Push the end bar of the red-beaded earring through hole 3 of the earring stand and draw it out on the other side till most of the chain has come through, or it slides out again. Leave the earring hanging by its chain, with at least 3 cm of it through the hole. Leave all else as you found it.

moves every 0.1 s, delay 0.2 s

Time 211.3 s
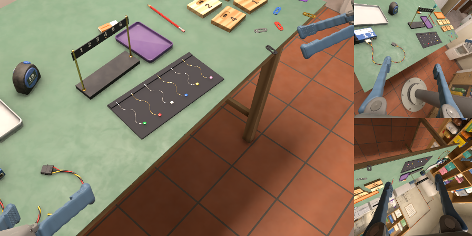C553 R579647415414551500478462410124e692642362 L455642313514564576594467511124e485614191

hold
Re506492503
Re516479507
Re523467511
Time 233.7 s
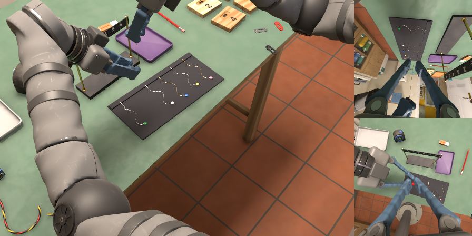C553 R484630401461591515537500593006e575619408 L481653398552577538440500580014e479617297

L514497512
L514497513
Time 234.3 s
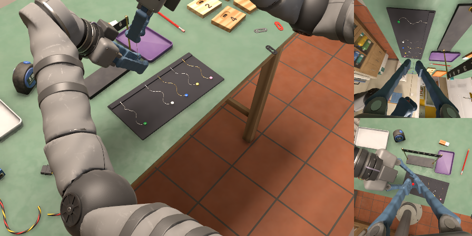C553 R484630401461591515537500593006e575619408 L486652402552577538440500580014e481616300

hold
L500500500500500500486
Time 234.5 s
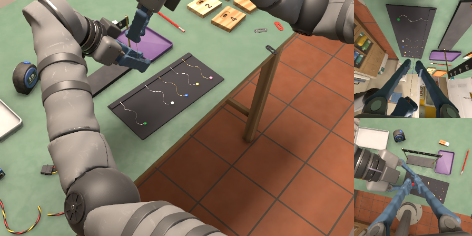C553 R484630401461591515537500593006e575619408 L487652403552577538440500580014e482617301

L500500500
hold
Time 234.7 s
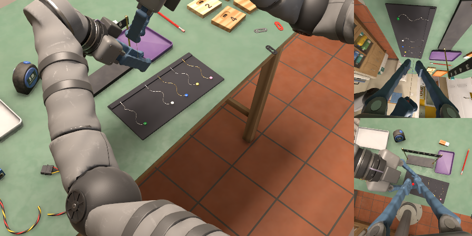C553 R484630401461591515537500593006e575619408 L487652403552577538440500580014e482617301

hold
hold
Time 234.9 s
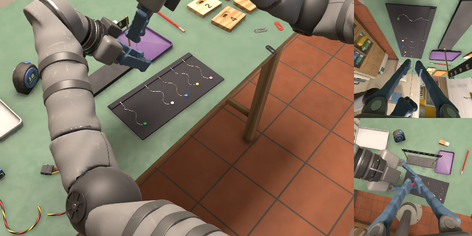C553 R484630401461591515537500593006e575619408 L487652403552577538440500580000e482617301

hold
hold
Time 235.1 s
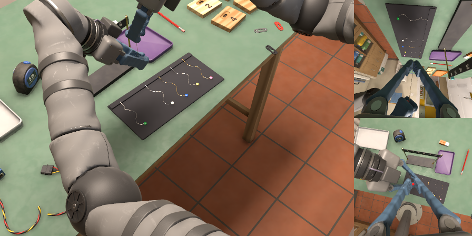C553 R484630401461591515537500593006e575619408 L487652403552577538440500580000e482617301

hold
R508507507
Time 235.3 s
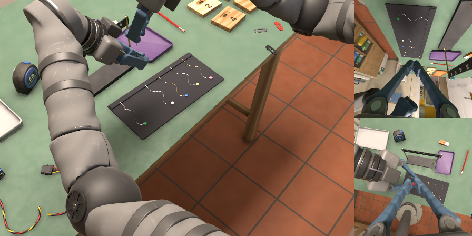C553 R484630401461591515537500593006e575619408 L487652403552577538440500580000e482617301

R517515515
R526527523e531526506
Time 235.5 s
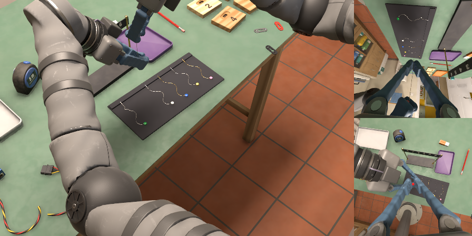C553 R485631402461591515537500593006e576619408 L487652403552577538440500580000e482617301

R530537525e537534503 L500500500501500501500
R525547520e535538496 L500500500503500504500
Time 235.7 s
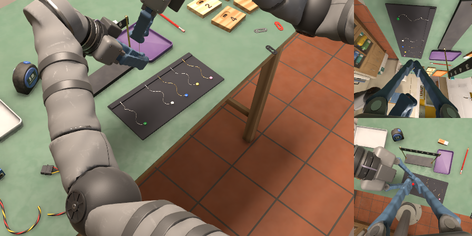C553 R488633404461591515537500593006e580622410 L487652403552577538440500580000e482617301

R517551514501500500510e529537490 L500500500505501507500
R508546507501500500506e520532487 L500501500509501512500
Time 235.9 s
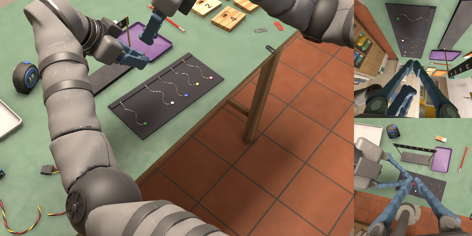C553 R492640408461591515537501593006e586628410 L487652403551577539440499580000e482617300

R503538502 L500501500511502516500
R500525500 L500501500514503519500
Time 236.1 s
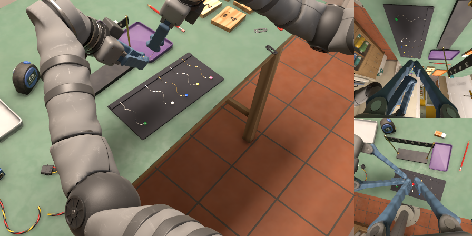C553 R494648409461591515537500593008e590634408 L487652403547578542441493580000e482619298

R500515499 L500500500515503521500
R501507500 L500500500515503521500
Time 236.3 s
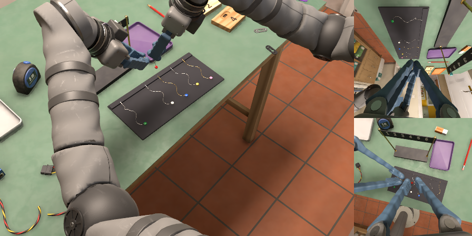C553 R494653410461591516537500593012e591637406 L487652403538579548444478580000e481623295

R502500501 L500500500516503522500
R504491504 L500500500515503522500e497518472
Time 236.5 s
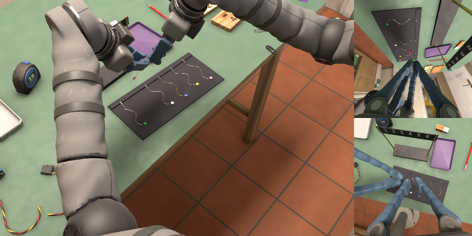C553 R494654409461591515537500593012e592638406 L487652403531579552447469579000e481626291

R504483506499501500500 L500501500516503521500e496516472
R493480507495503500500 L500500500516503521500
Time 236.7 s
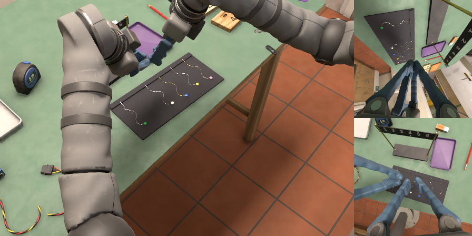C553 R495654410461591516537500593012e592637406 L487652403523578558453456577000e481630287

R478481508490505500500 L501501500516503521500
R460483510484508501500 L501500500515504521500
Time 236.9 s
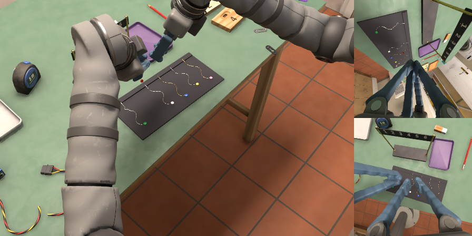C553 R494650411461591514538502592012e591635407 L487652403513574566461442572000e480632283

R449483513480511502500 L499500500515503522500
R441485516478512502500 L495501503515503522500
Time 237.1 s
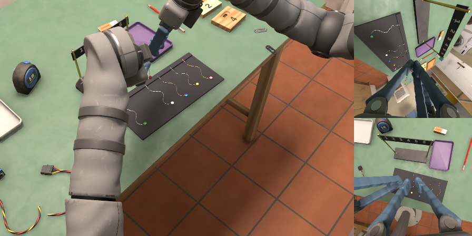C553 R490648412461592510541508591012e587632407 L487652403508571570468435569000e480635279

R437488519477513502500 L490502506516503522500
R437492521479512502500 L485502510515503520500
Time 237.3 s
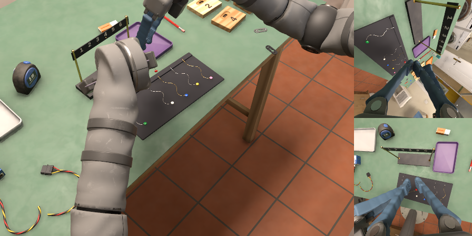C553 R479645416461592499548521585012e579627406 L486652404499564577479425562000e481638275

R440496522480512503500 L482503511514503518500
R446500520483510503500 L478503514513503518500
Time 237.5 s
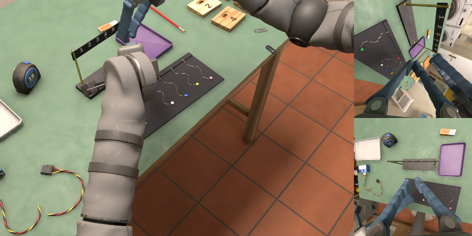C553 R471644418460592492552529580012e570620404 L484653405495559581487420558000e483641273

R454506517486509503500 L471504519514502519500
R466512513490507502500 L466504523515502521500
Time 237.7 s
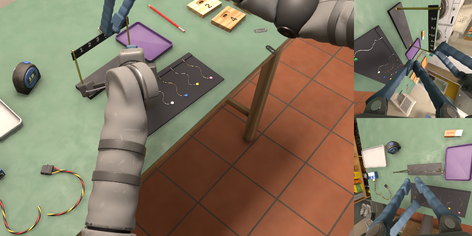C553 R463644422459590485556538574012e563611401 L481653407492552585495415552000e484643271

R479516509 L465503525516503522500
R489516505 L469503523515503520500
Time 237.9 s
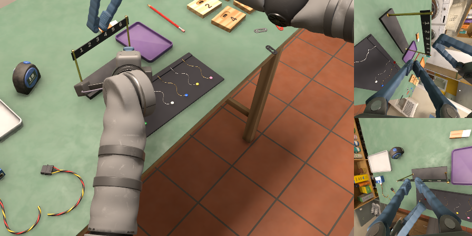C553 R456645424458588480558544569012e557601398 L476654410488545588505411546000e486645271

R495512503 L474502519513502517500
L481501515509501513500
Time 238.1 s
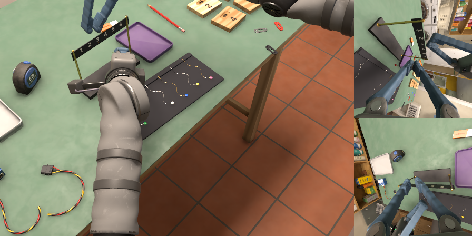C553 R454647424457588479559545567012e554597396 L471654414485536592516409538000e488646272

L486500511506500508500
L491500508
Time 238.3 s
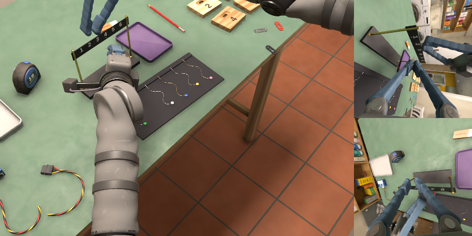C553 R454649425457588479559545566012e554597396 L468654417483529594524409532000e489647273

hold
hold
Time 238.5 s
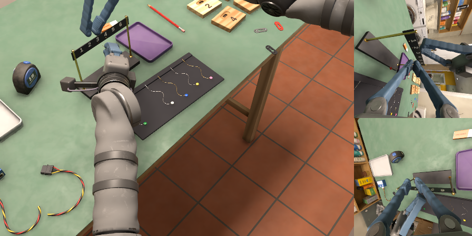C553 R454649425456588480559545567012e554597396 L466654418482526595527409530000e489647274

hold
hold
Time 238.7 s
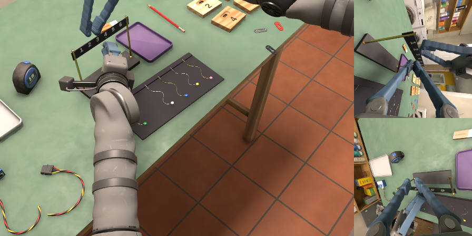C553 R453649425456588480560545567012e554597396 L465655419482526595527409530000e490647275

hold
hold
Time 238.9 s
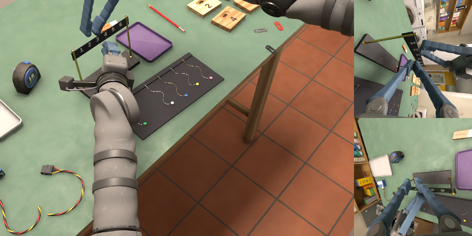C553 R453649425456588480560545567012e554597396 L465654419482526595527409530000e490647275

hold
hold
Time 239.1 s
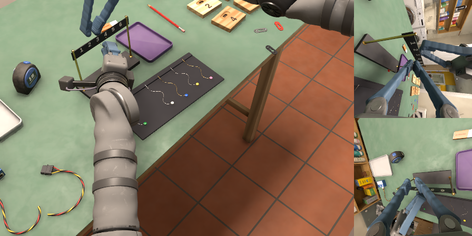C553 R453649425456588480560545567012e554597396 L465654419482526595527409530000e490647275

hold
hold
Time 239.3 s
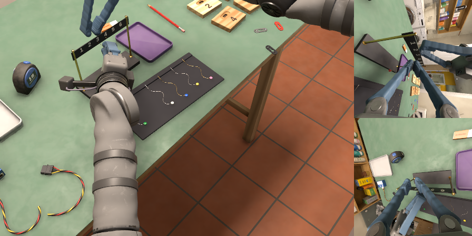C553 R453649425456588480560545567012e554597396 L465654419482526595527409530000e490647275

hold
hold
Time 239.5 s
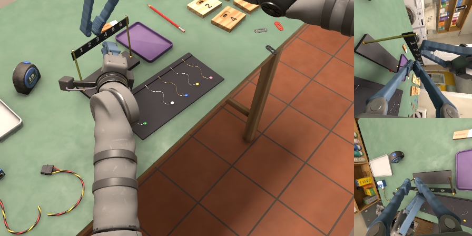C553 R454649425456588480560545567012e554597396 L465654419482526595527409530000e490647275

hold
R500501500 L499499501
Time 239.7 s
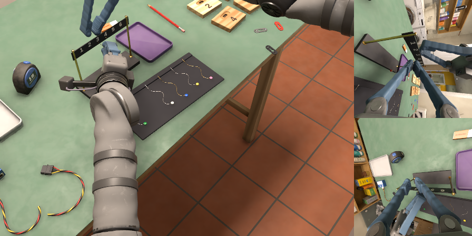C553 R454649425456588480560545567012e554597396 L465654419482526595527409530000e490647275

R500503500
R500506500 L498499502
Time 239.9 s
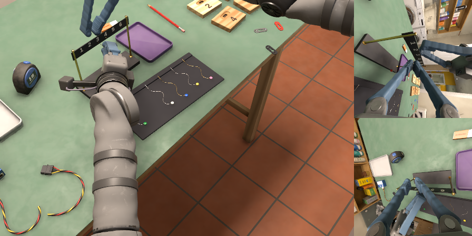C553 R453649425456588480560545567012e554597396 L465654419482526595527409530000e490647275

R500508499 L498500502
R501509499 L496500503
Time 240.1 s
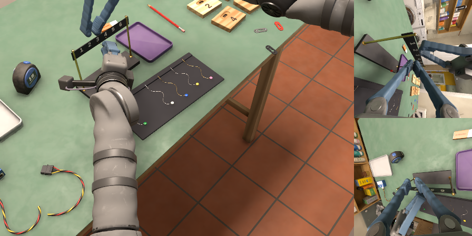C553 R454650425456588480560545566012e554598396 L465654419482526595527409530000e489646275

R501510499 L496500504
R502509499 L495500505
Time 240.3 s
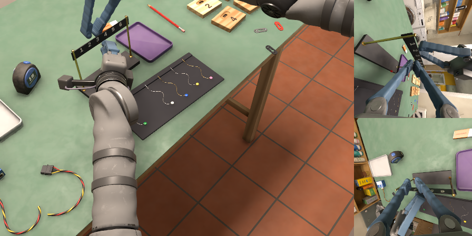C553 R454652425456588480560545566012e554598396 L464654420482526595527409530000e489646275

R502508499 L494500505
R502506498 L494500505
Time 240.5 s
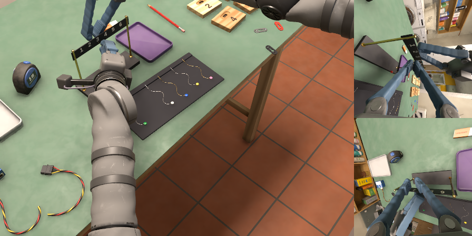C553 R454653425456588480559545567012e554600396 L464654420482526595527409530000e489645276

L494500505
R501502499
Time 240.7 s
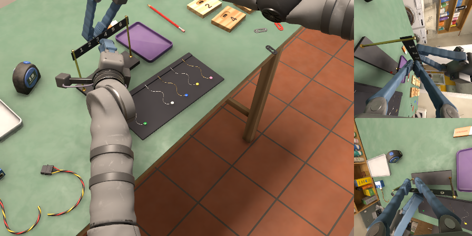C553 R454654424456588480560545567012e555601396 L463654421482526595527409530000e488645277

hold
hold
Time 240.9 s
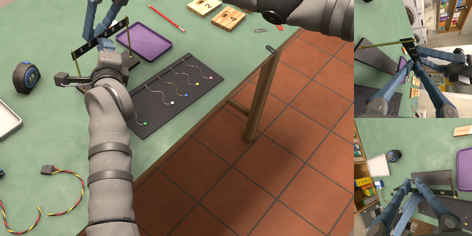C553 R454654424456588480559545567012e555602396 L462654422482526595527409530000e488644278

hold
hold
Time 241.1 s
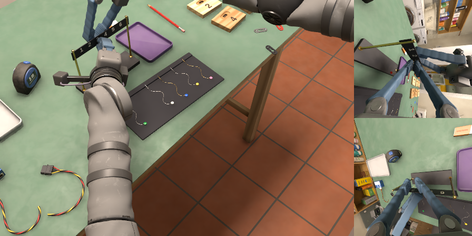C553 R454654424456588480559545567012e555602396 L462654422482526595527409530000e488644278

hold
hold
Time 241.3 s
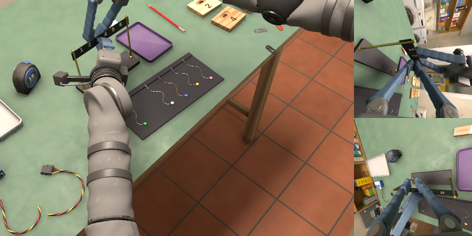C553 R454654424456588480559545567012e555602396 L462654422482526595527409530000e488644278

hold
hold
